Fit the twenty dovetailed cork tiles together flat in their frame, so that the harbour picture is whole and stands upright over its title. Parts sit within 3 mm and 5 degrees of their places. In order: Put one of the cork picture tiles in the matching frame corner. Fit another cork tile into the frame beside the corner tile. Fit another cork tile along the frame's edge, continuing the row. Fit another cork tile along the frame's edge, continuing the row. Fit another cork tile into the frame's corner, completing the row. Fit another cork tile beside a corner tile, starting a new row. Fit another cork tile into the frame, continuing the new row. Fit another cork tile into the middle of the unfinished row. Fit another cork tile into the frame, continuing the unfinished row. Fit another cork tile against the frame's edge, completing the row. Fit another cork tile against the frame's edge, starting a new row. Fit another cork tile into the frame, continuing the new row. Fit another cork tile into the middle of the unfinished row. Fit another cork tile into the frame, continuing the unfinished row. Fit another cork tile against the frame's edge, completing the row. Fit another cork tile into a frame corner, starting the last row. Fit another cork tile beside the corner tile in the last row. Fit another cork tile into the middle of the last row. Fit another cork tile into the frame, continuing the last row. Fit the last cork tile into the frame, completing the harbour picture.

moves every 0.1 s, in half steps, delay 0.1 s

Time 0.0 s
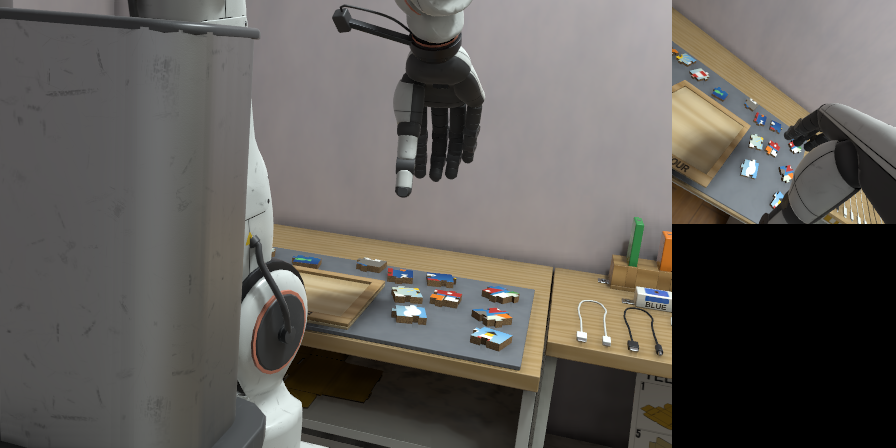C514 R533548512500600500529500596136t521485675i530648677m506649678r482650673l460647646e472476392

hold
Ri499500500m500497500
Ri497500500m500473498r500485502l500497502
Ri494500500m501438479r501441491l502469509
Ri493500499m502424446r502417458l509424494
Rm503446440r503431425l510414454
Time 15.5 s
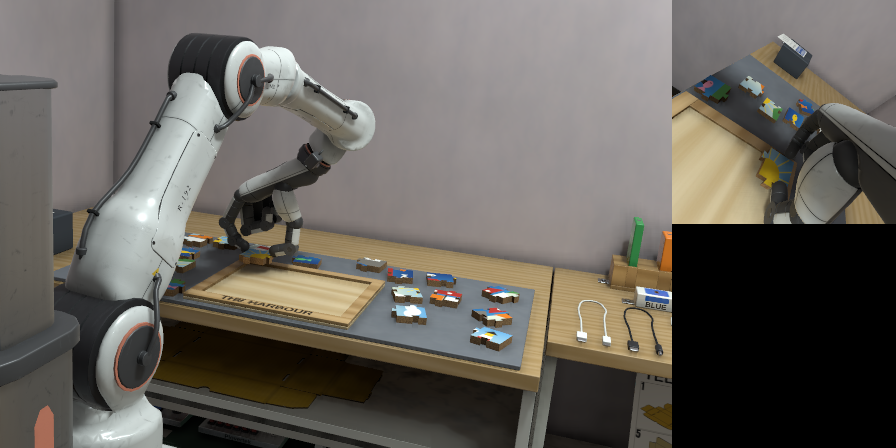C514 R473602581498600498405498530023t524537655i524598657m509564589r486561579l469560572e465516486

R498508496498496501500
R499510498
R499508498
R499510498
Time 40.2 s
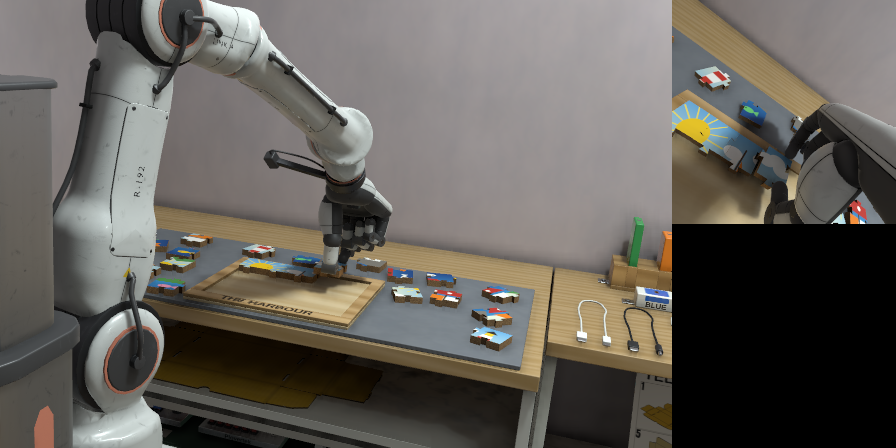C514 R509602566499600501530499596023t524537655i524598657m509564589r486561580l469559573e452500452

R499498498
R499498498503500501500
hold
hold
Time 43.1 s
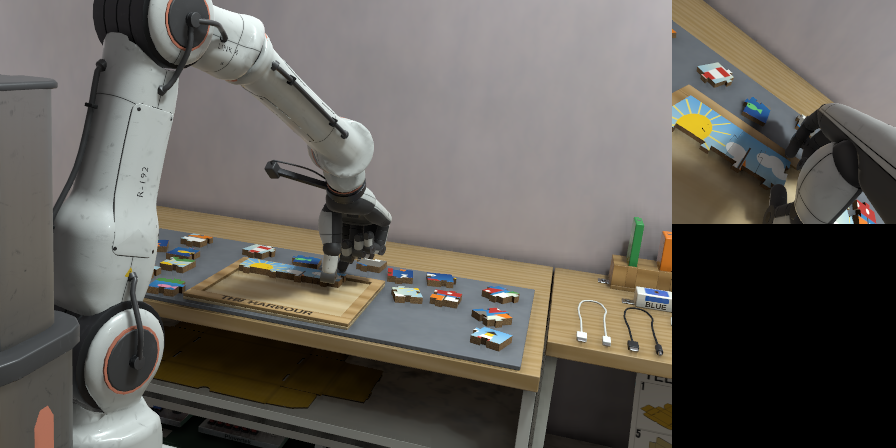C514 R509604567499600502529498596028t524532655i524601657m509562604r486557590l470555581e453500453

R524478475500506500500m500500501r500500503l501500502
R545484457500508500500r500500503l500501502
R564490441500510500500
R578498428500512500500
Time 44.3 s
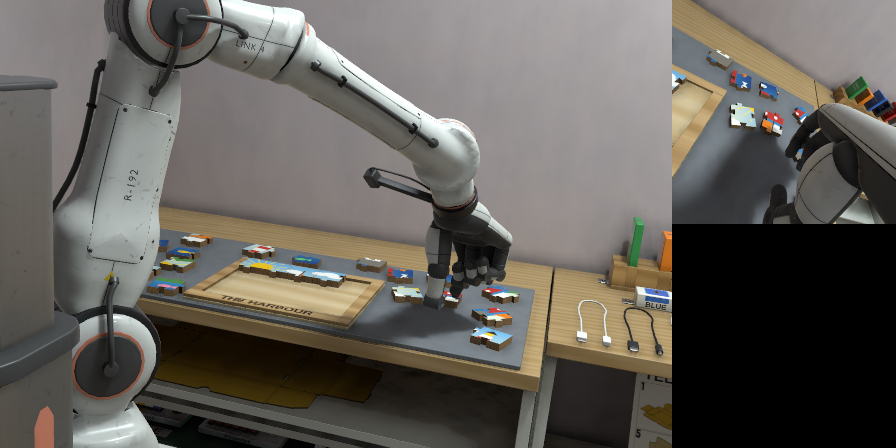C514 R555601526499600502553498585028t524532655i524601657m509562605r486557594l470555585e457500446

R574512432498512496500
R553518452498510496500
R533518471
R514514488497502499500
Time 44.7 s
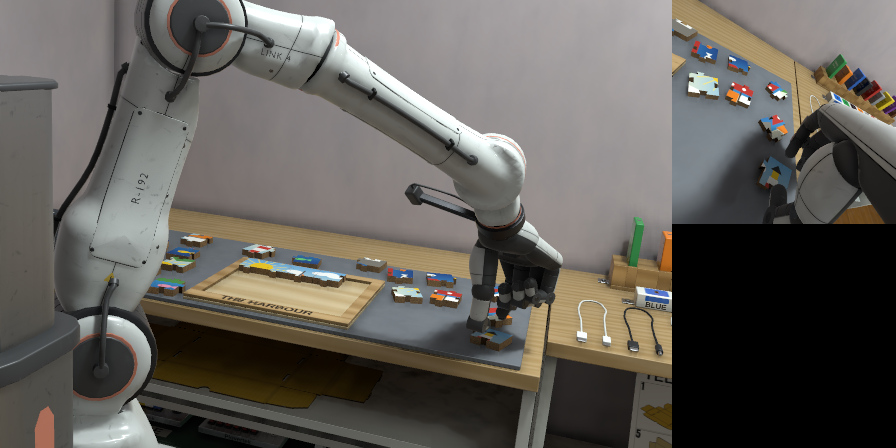C514 R569604513500600502559498581028t524532655i524601657m509562605r486557594l470555585e465501446

hold
hold
hold
hold
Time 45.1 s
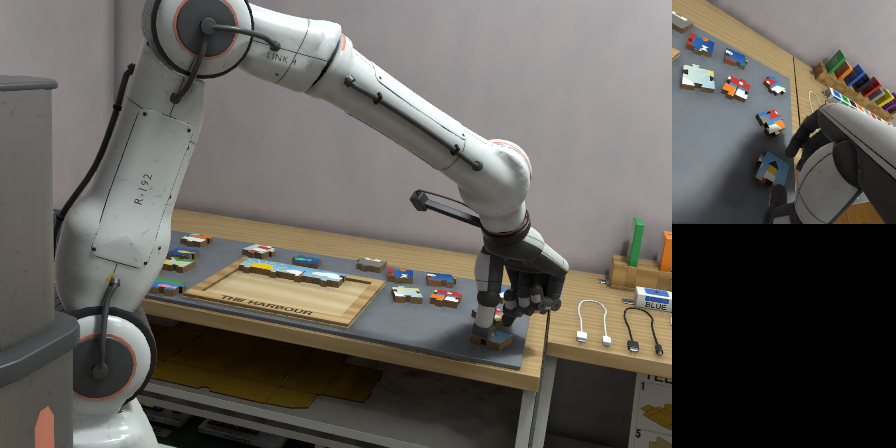C514 R570605512501600501559499580028t524532655i524601657m509562605r486557594l470555585e465501446

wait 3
R497506499
R497512499
R500514500
R500512500t500505500i500497500
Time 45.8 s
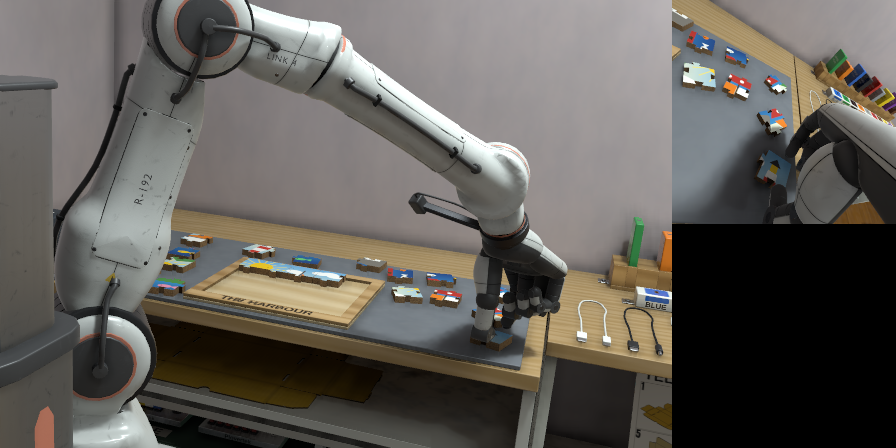C514 R570607512501600501559499580028t524532655i524601657m509562605r486557594l470555585e466502446

Rt501511500i501491500
Rt500506500i500495500
Rt500504498i500497498m500500499r500500499l501500499
Rt500508496i501492496m500500496r500500496l501501496
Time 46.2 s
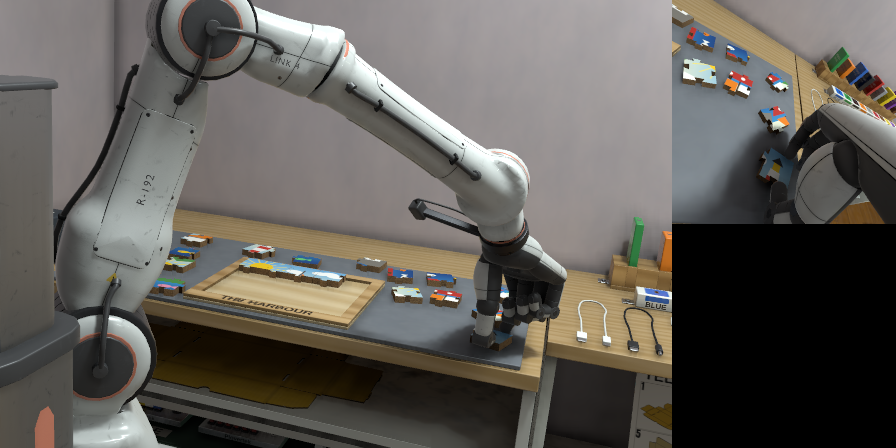C514 R570608512501600501559499580022t524536656i523598658m509562605r486557594l470555585e466502447

Rt501514494i502487494m500499495
R497496499m500500495r500500496l501501496
R497482499i502486495m500500495r500500496l501501497
R496468502500498500500m500500496r500500496l501501497
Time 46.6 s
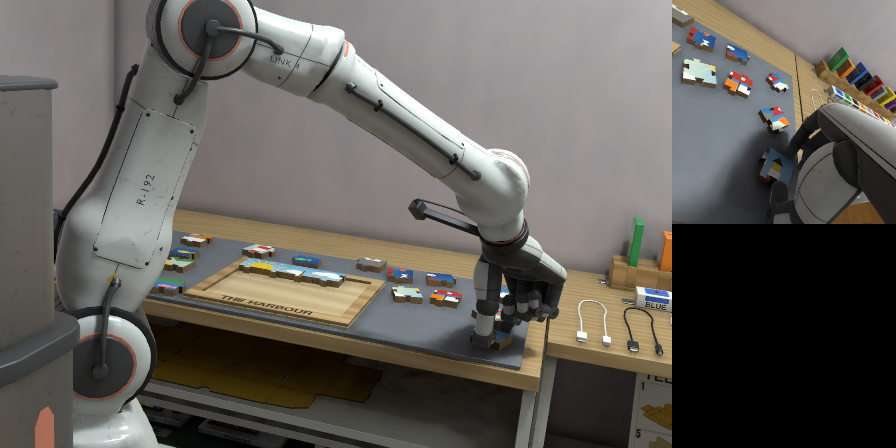C514 R570608512500600501559499580022t524536655i524598657m509561599r486557589l470557580e466502446

R489462511500496500500m500500496r500501496l500501497
R475466523500496500500m500500496r500501496l500500497
R454474545500492500500m500500496r500501496l500501497
R434484565501488502500m500500496r499501496l500501497
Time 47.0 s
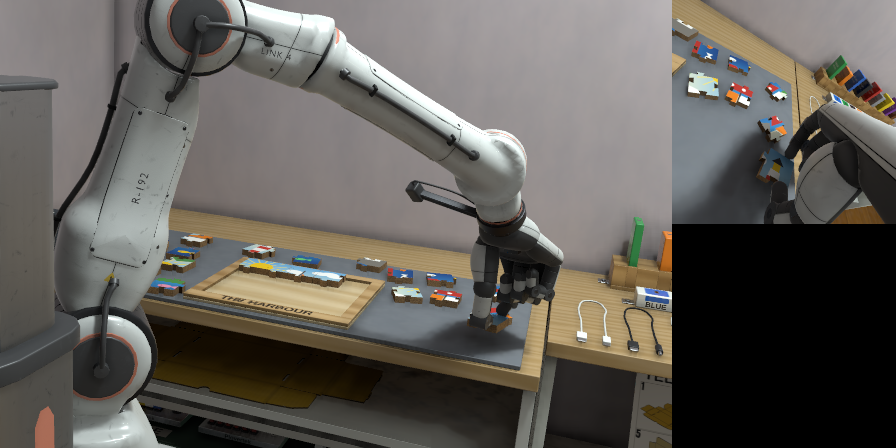C514 R567601515501600501558499582022t524536655i524598657m509562595r486557585l470558576e463501446

R420494579501486502500
R413498586501484502500m500502498r499502498l500501498
R410500590501482502500
R412498589503482501500
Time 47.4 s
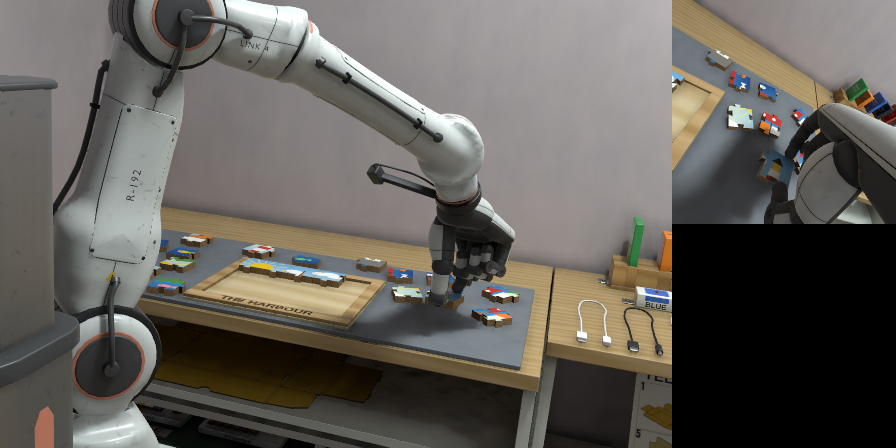C514 R549599533500600501547499588023t524536655i524598657m509563590r486559581l469559573e456500447

R412498589503484503500m500501499r500502499
R411500587503484503500
R417504582503484503500
R427508574503486503500
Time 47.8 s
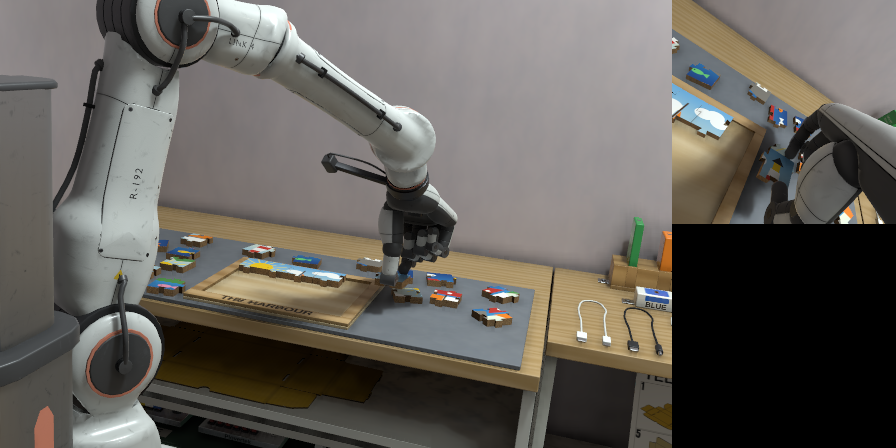C514 R532599550499600501538499593023t524536655i524598657m509564589r486561580l469559572e455500449

R448512552503490503500
R466514534503494501500
R485508515
hold
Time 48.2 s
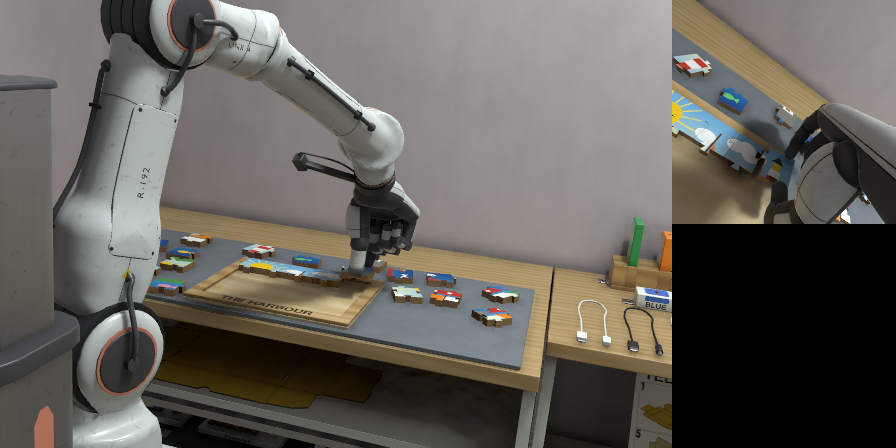C514 R519602563499600501530499595023t524536655i524598657m509564589r486561580l469559572e455500453

hold
R501498497501500502500
hold
hold
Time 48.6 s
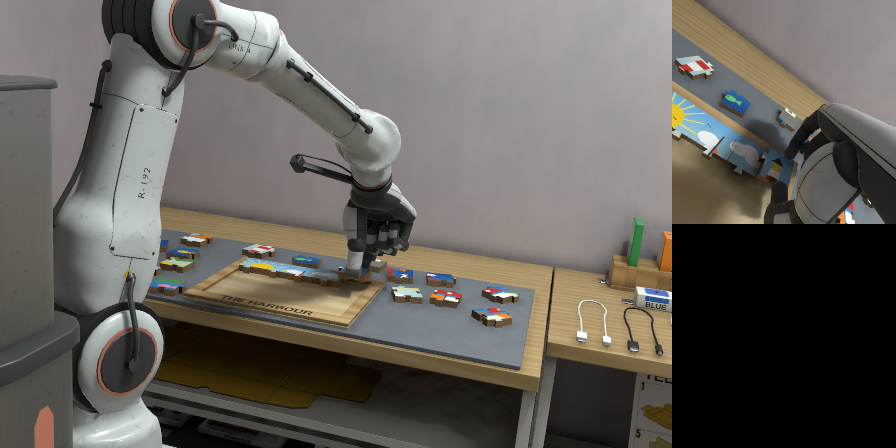C514 R519602563498600502530499595023t524536655i524598657m509564589r486561580l469559572e456500453

hold
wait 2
R501498497
hold
hold
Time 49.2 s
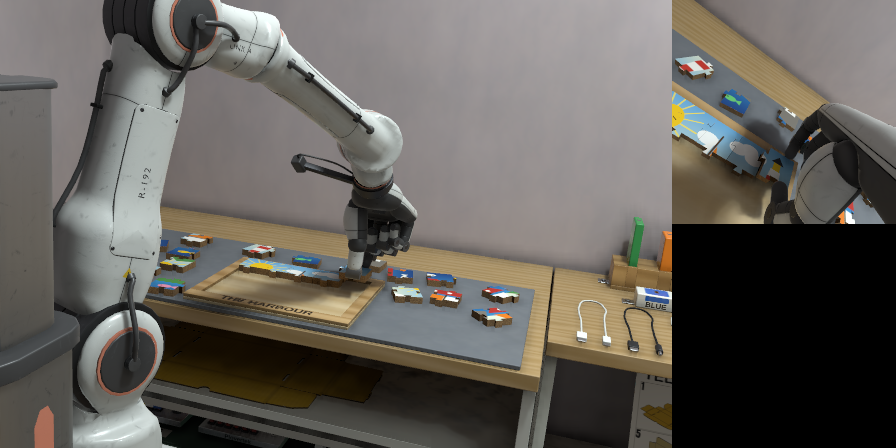C514 R519602563498600502530499595023t524536655i524598657m509564589r486561580l469559572e456500453

hold
R498502501
R499506503
R500506504
R501504502
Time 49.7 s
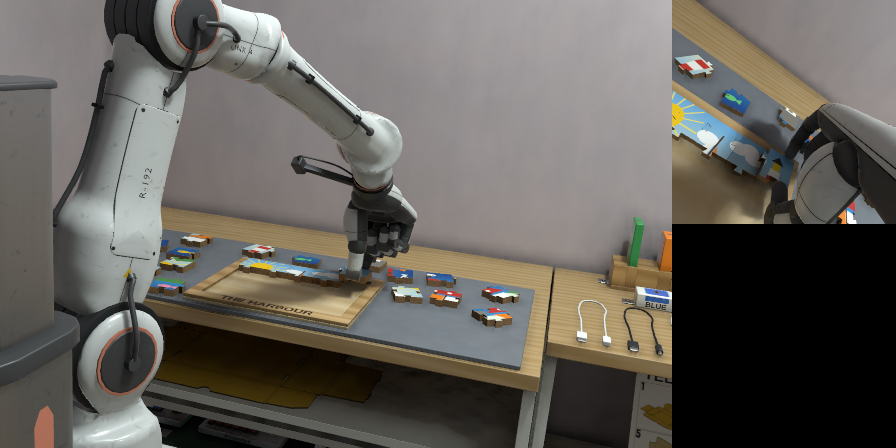C514 R519603564498600502530499595023t524536655i524598657m509564589r486561580l469559572e456501454

R500504500
R501506497
hold
R499500498
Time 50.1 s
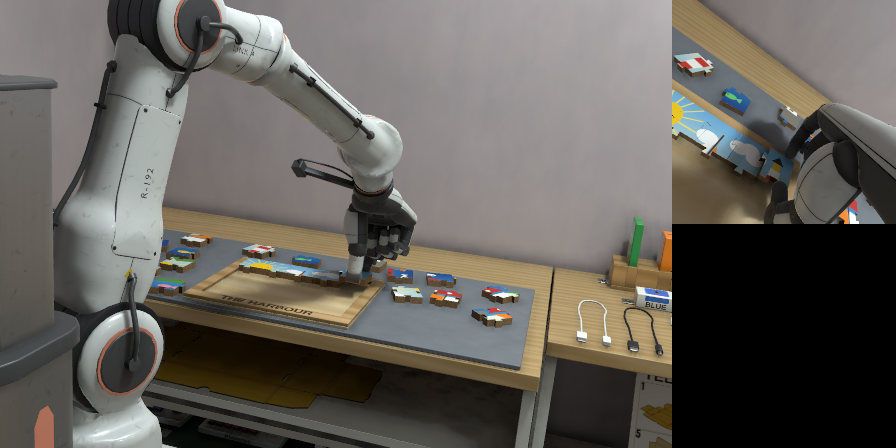C514 R519605564498600502530499595023t524536655i524598657m509564589r486561580l469559572e456501454

hold
hold
R499500498502498499500
R498502496503498501500
R500504496
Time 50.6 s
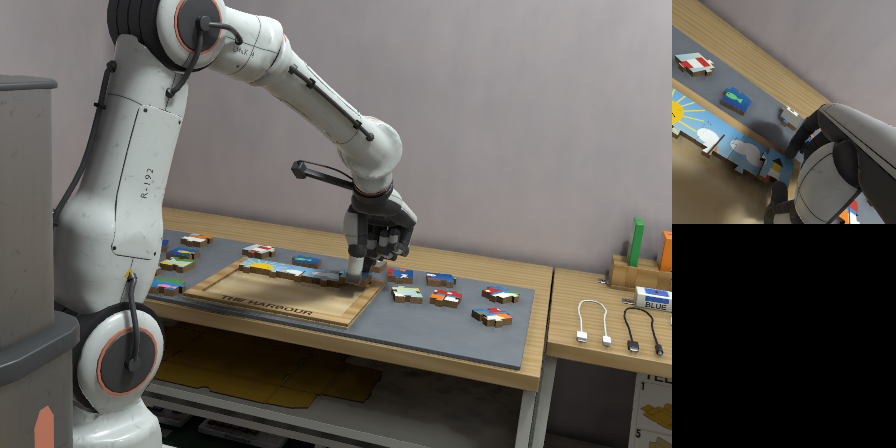C514 R519605564498600503529498596023t524536655i524598657m509564589r486561580l469559572e456501454

R501506497
R500506500
R500506500t501511497i502489496
Rt500504499i500496499
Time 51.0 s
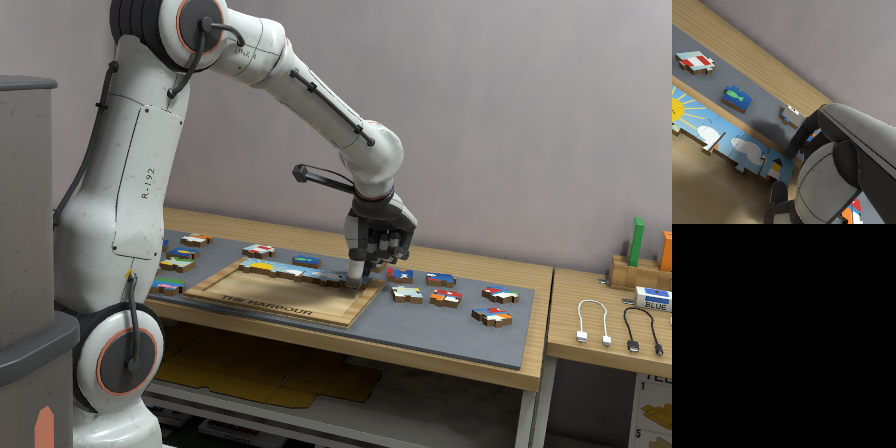C514 R519607564497600503529498596023t524536655i524598657m509564589r486561580l469559572e457501455

Rt500499500i500501500
Rt500498500i500502500
Rt500497500i500503500
Rt500497500m500499505r500499502l501498503
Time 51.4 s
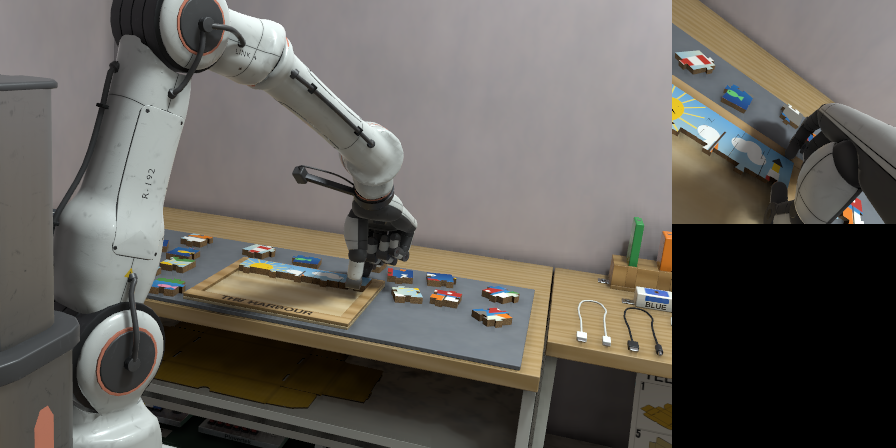C514 R520607564497600503529498596026t524535655i524600657m509564589r486561580l469559572e457501455

Rm500499508r500495505l501497504
Rm500499508r500497508l501497508
R499496498t500499499m500500508r500499505l500499505
R499486498i500500499m500499507r500500503l500499503
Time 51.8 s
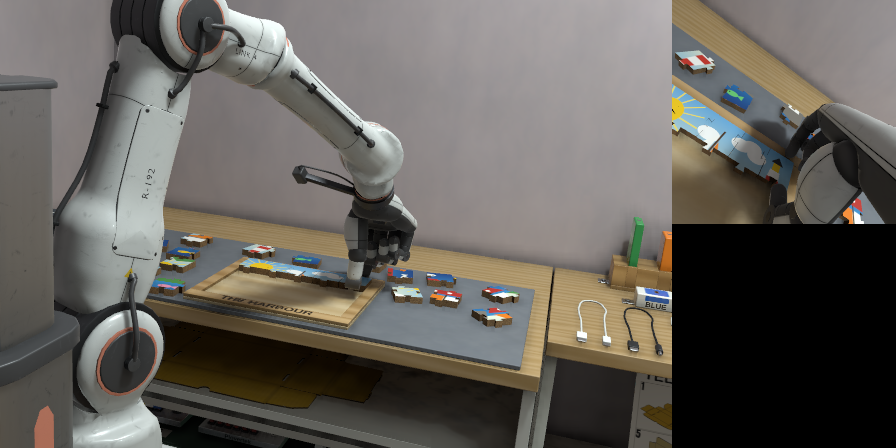C514 R519607564497600503529498596028t524533655i523601657m509563599r486557587l469556580e457501455

R496476500m500499506r500500503l500500502
R484472502500492500500l501500502
R465478504499482498500m500500502r500500503l501500502
R438484507499466498500r500500503l501500503
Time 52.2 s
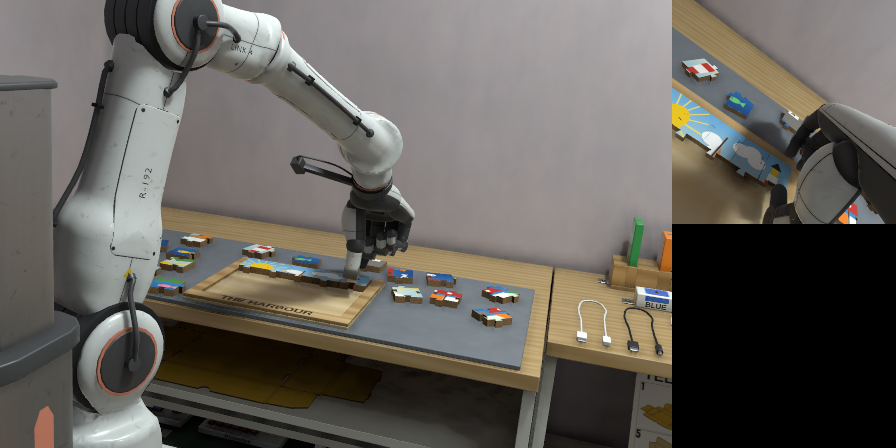C514 R516602564498600503523498597028t524532654i524601656m509562605r486557590l470556582e455500453

R411490511500452500500r500500503
R391496515500442500500
R379500516500436500500
R375500518498434501500r500500501
